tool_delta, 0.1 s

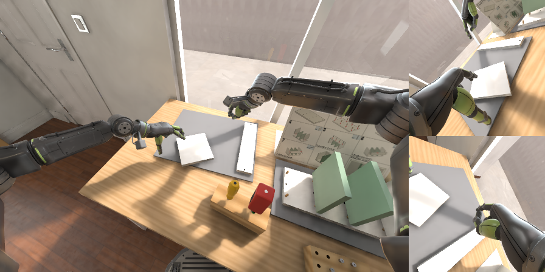R 146 431 477, 11 99 -7, -29 10 95, 0, tips 33 78 94, 29 110 121, 5 41 64, -10 38 59, -22 38 55. L -141 505 419, 20 98 6, -78 20 -59, 96, tips 15 12 123, 24 -104 125, 6 -106 125, -10 -40 66, -21 -39 59. Base. Head 0 47. Camera 606, 0 74 68, 100 0 0

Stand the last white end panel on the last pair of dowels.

R501501502499501496500t500500500i500500500m500499501r500500500l500500500 L500500500500500501496t500492501i500504500m500505500r500501499l501501499 B500500500 E499500
